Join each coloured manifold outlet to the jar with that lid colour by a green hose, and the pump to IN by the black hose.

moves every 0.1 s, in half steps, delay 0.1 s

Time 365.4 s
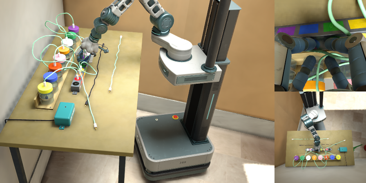C538 R435746641459591508423470443030t500476657i524500657m500525657r475500658e511638654

R500502500t500504500i496500500m500495500r505500500
R498504500
R496504500t500504500i496500500r505500500
Rt500504500i496500500m500495500r505500500
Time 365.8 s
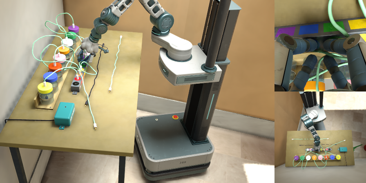C538 R435746641459591508423470443023t500479657i520500657m500521657r479500658e511638654

R496502500t500504501i496500501m500495500r505500500
Rt500504501i496500501m500495500r505500500
R496504498t500505500i496500500m500495500r506500500
Rt500506500i494500500m500494500r506500500
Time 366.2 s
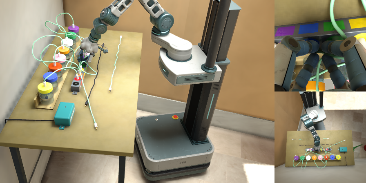C538 R434746641459591508423470443015t500484658i516500658m500517658r485500658e511638654

Rt500506499m500493499r506500499
R498500500t500507499i493500499m500498498r508500498
R504488502i498500499m500498498r509500498
R510472505t500505497i492500496m500491496r509500496
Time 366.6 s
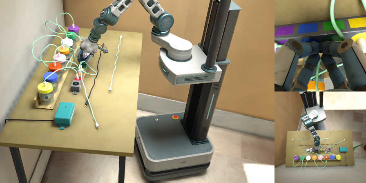C538 R434746641459591508423470443010t500488659i514500659m500517659r486500660e511639654

R527460512t500508495i487500493m500485494r514500492
R542460521t500508496i488500495m500486495r513500493
R552468528t500507497i490500495m500489495r511500494
R559480529
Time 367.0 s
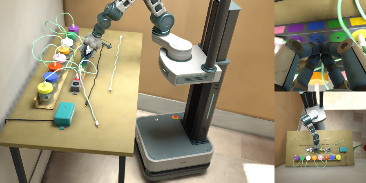C538 R441738644458590508423470443008t500488658i513500659m500515659r487500659e518634657

R561494531
R559504531e542492527
R559514531
R557524532
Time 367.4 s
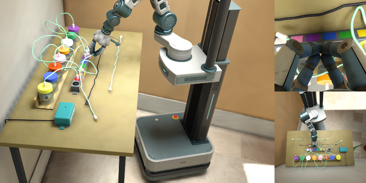C538 R453738650458590508423470443008t500488658i513500659m500515659r487500659e528630663

R550534528
R544540525
R536538521500500498500
R523532514
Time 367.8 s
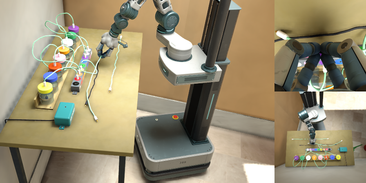C538 R463745656458590508423470443008t500488658i513500659m500515659r487500659e532629666

R511520507
hold
hold
hold
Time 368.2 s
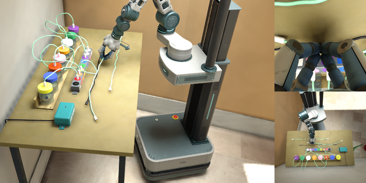C538 R465748657459591508423470443008t500488658i513500659m500515659r487500659e531630666

hold
hold
R500498498
hold
hold
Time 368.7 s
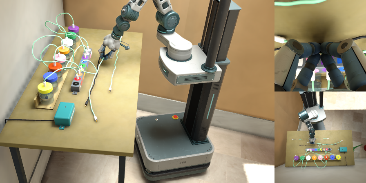C538 R465748657459591508423470443008t500488658i513500659m500515659r487500659e531630665

hold
R506514500
R510526499
R514534499
R514530499
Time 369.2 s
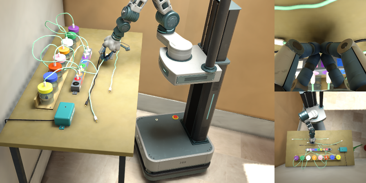C538 R466751657459591508423470443008t500488658i513500659m500515659r487500659e530631664

R508520501
hold
hold
hold
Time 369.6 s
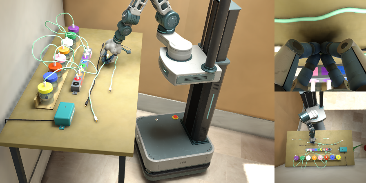C538 R468755657459591508423470443008t500488658i513500659m500515659r487500659e527633663

hold
R500504500t500505497i492500496m500491496r509500495
R500506500t500498498i500500498m500499498r500500497
R500506498t500490499i509500499m500507499r492500498
Rt500488500i511500499m500510499r489500499
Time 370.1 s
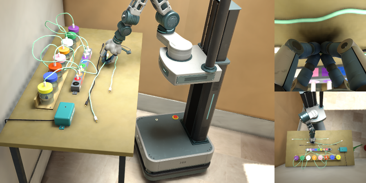C538 R468756657459591508423471443008t500488658i513500658m500515658r487500659e527633663

Rt500488500i511500499m500509499r488500500
Rt500495500i506500500m500505500r493500500
Ri502500500r498500500
R500498502
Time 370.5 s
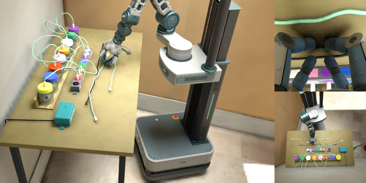C538 R468756657459591508423470443030t500475657i524500657m500525657r475500657e526633662

R500492500t500501500i497500499m500496499r504500499
R500482500t500500501i500500501m500499500r500500501
R502468500m500501500r499500500
R502454500i501500500m500502500
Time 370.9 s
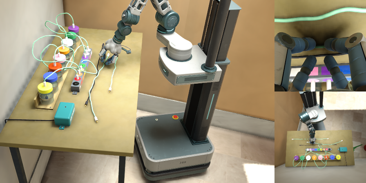C538 R468754657459591508423470443029t500475657i523500657m500523657r477500657e528632663

R500440500
R500438500t500500499
R500458500
hold
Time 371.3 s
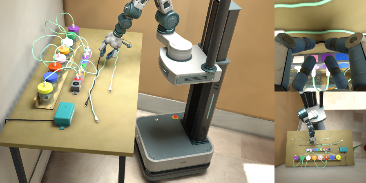C538 R468743657459591508423470443031t500475658i524500657m500525657r475500657e537627667

hold
hold
hold
R499502512506494504500
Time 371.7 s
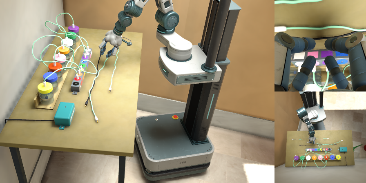C538 R468741657459591508423470443031t500475657i524500657m500525657r475500657e538627668

R500504520513486507500
R502504520525474508500e509510493
R501504510537462509500e509516481
R502504506544458505500e500516470
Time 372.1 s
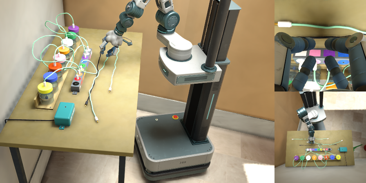C538 R468741660455588512430473433031t500475657i524500657m500525657r475500657e539627668

R500502502548458498500
R498502502549460490500
R498502502549464484500
R500504504548468478500
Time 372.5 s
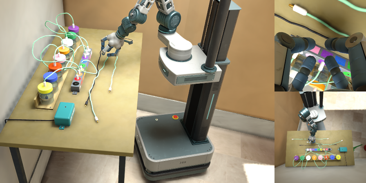C538 R468742661450583526455500411031t500475657i524500657m500525657r475500657e537630661

R500502502546468472500
R498502502543470466500
R496502502543474462500
R498502502541476459500
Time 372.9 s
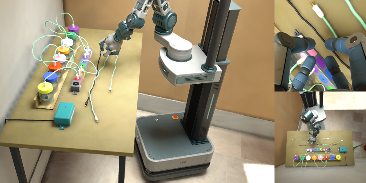C538 R468742663458581542480537409031t500475657i524500657m500525657r475500657e530632652

R498502500539478455500
R498502502536480451500
R496502502534482449500
R496502502530484447500
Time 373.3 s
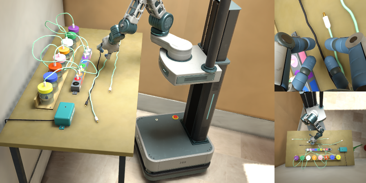C538 R468742664476578558511562422031t500475657i524500657m500525657r475500657e519636642

R496504502528486446500
R496504502528488444500
R496504502526490444500
R498506506520492452500
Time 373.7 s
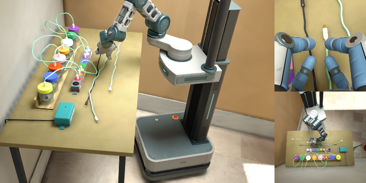C538 R468743665498570572544565438031t500475657i524500657m500525657r475500657e506644631

R499506510513496465500
R499504510506498479500
hold
hold
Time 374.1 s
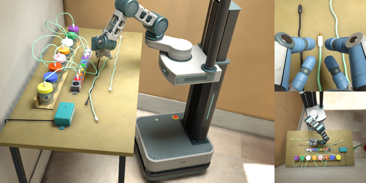C538 R468744666514561578562556446031t500475657i524500657m500525657r475500657e496652624

hold
R504510522502500502500
R508524546502498502500
R509536561
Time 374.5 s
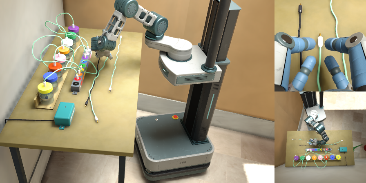C538 R468744668513560579563557446031t500475657i524500657m500525657r475500657e496652624

R509540559e493520537
R507540542
R504534524
R501524508
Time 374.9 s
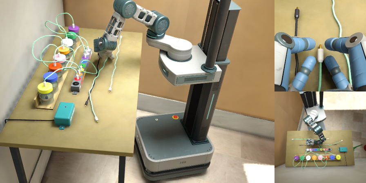C538 R470752679513560579563557447031t500475657i524500657m500525657r475500657e494656630

R500516502
hold
Rm500501501r499500501
Rm500502502
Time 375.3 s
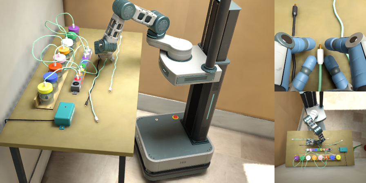C538 R471755680513560579563557447029t500475657i524500657m500523656r477500656e493658631

Rm500503502
R500504502r497500502
R500506502t500511500i489500500m500492501r508500501
R500508500t500502499i497500499m500498499r501500499
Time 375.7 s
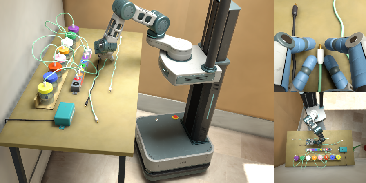C538 R470755680513560579563557447028t500475657i524500657m500522657r478500657e493658631

R500508500t500503498i494500497m500495497r505500497
Rt500501498i496500496m500495496r505500496
R500504498t500504498i494500497m500493497r507500497
R500498498t500503499
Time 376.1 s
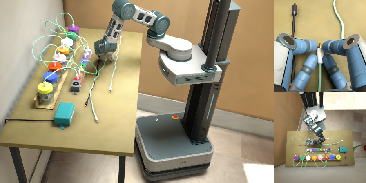C538 R470756680513560579563557447019t500480656i517500655m500518655r481500655e493659631

R500486498
R500474500i499500500
R498456496
R491438491
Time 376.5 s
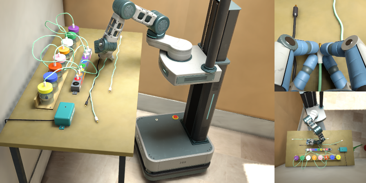C538 R470754680512560579563557447016t500483655i513500653m500518656r481500656e494657631

R491440491
R496468494
hold
hold
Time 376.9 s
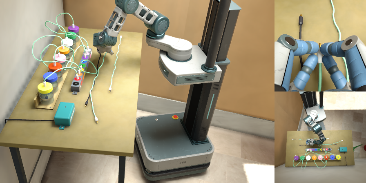C538 R469743679512560579563557447016t500483655i513500653m500518656r481500656e497650632

hold
hold
hold
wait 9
R509490493
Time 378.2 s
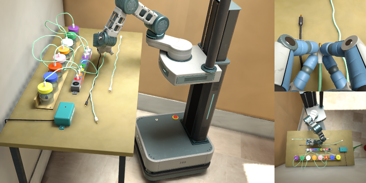C538 R469744679513560579563557447016t500483655i513500653m500518656r481500656e497650632

R519478484
R522464474500500502500
R519456466498502506500
R509458465491504519500
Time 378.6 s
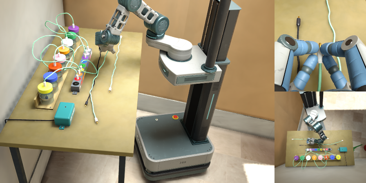C538 R472738675512560579562558447016t500483655i513500653m500518656r481500656e500647631

R499464468486506531500
R492470475485506535500
R486474477485508535500
R484480479483508535500
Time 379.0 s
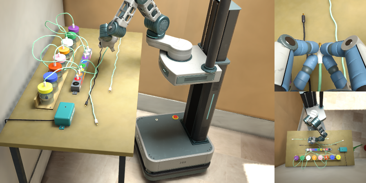C538 R472731668501568573547564440016t500483655i513500653m500518656r481500656e510638634

R484482481483510535500e541482539
R483484483481510536500e537482537
R481486483481510534500e535482535
R481488483481510534500
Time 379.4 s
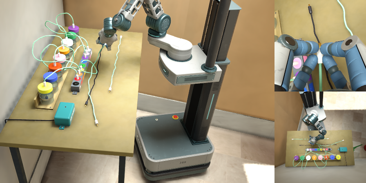C538 R468728664487575564525565429016t500483655i513500653m500518656r481500656e518633641

R481490485478512532500
R481492487476512532500
R479492486476512532500
R479492486476512530500
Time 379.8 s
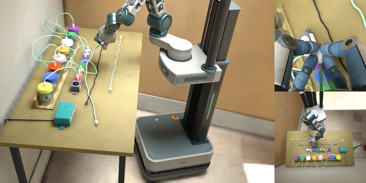C538 R463726661473580554504557418016t500483655i513500653m500518656r481500656e524630648

R479494488476512530500
R477498490474514528500
R477498488474514528500
R477498488472514526500
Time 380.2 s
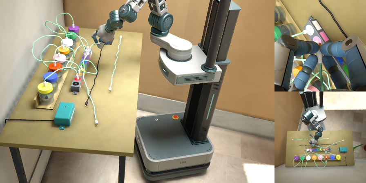C538 R458725658461581544485541410016t500483655i513500653m500518656r481500656e529628653

R477500488472514526500
R475500488472514524500
R475502486470514524500
R475504486470514522500
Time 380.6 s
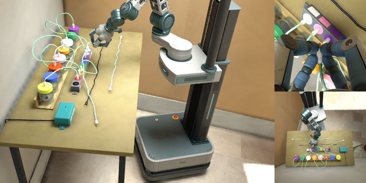C538 R453725655450580533469519407016t500483655i513500653m500518656r481500656e532627657

R477506488468516521500
R475508486467516519500
R475510484467516519500
R475512482467514519500
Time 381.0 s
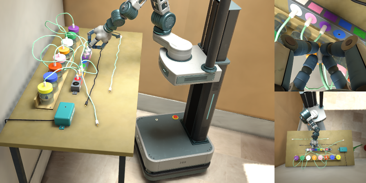C538 R447726652441578521458492410016t500483655i513500653m500518656r481500656e532628660

R474516480465514517500
R475524482465516515500
R476530482465516513500
R483542485469514510500e476524498
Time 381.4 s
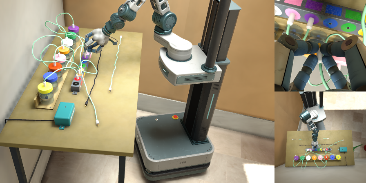C538 R442731647434574510450466420016t500483655i513500653m500518656r481500656e529629660

R491552491473512508500
R498550496482506505500
R500540498
R500522500
